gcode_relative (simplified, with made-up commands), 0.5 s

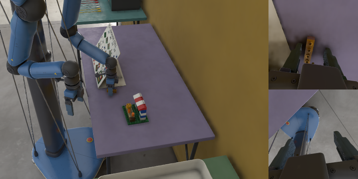R 229 -231 1024, 0 0 -100, 0 -100 0, 94. L 250 198 780, 0 1 -100, 19 -98 -1, 53. Base. Camera 752 -1089 1969, -20 74 -65, 96 29 4

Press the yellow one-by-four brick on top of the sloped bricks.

T2 G91 G1 X0.3 Y0.2 Z-0.5 A0.0 B0.0 C0.3 S0.2
